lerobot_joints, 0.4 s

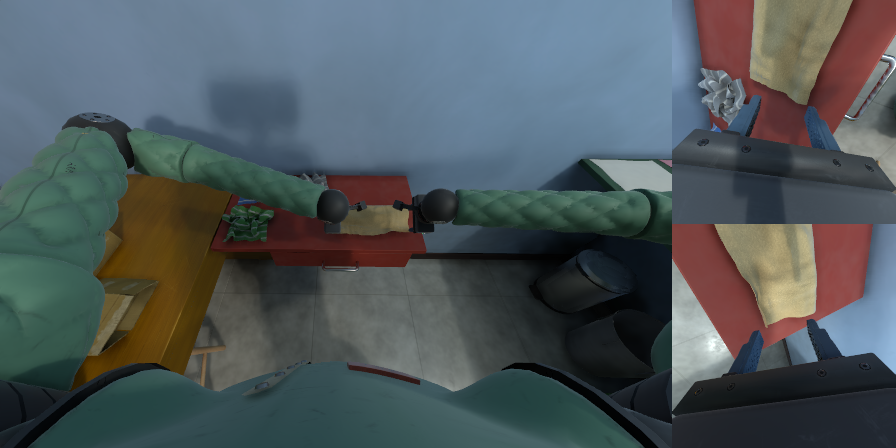R joints 76 63 -103 133 36 -70 -7, 619 -261 842, 51 -1 -86, 86 -1 51, 62. L joints 84 30 -111 126 40 -81 16, 621 7 839, 51 0 -86, -86 1 -51, 62. Torso joints 681. Base. Head 0 52. Camera 137 -3 1433, 61 0 -79, 0 -100 0
{"right_j1.pos": 76.1, "right_j2.pos": 63.4, "right_j3.pos": -102.8, "right_j4.pos": 133.5, "right_j5.pos": 35.8, "right_j6.pos": -70.4, "right_j7.pos": -6.7, "right_grip.pos": 56, "left_j1.pos": 84.4, "left_j2.pos": 30.3, "left_j3.pos": -110.9, "left_j4.pos": 126.3, "left_j5.pos": 40.4, "left_j6.pos": -81.0, "left_j7.pos": 15.8, "left_grip.pos": 56, "t1.pos": 681.4, "forward.pos": 0.0, "left.pos": 0.0, "turn_left.pos": 0.0, "pan.pos": -0.1, "tilt.pos": 51.6}

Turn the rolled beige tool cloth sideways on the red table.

{"right_j1.pos": 80.4, "right_j2.pos": 60.3, "right_j3.pos": -101.0, "right_j4.pos": 124.9, "right_j5.pos": 59.4, "right_j6.pos": -71.8, "right_j7.pos": -18.5, "right_grip.pos": 71, "left_j1.pos": 85.8, "left_j2.pos": 31.0, "left_j3.pos": -106.9, "left_j4.pos": 118.4, "left_j5.pos": 60.8, "left_j6.pos": -75.4, "left_j7.pos": 3.3, "left_grip.pos": 71, "t1.pos": 681.4, "forward.pos": 0.0, "left.pos": 0.0, "turn_left.pos": 0.0, "pan.pos": 0.1, "tilt.pos": 51.5}
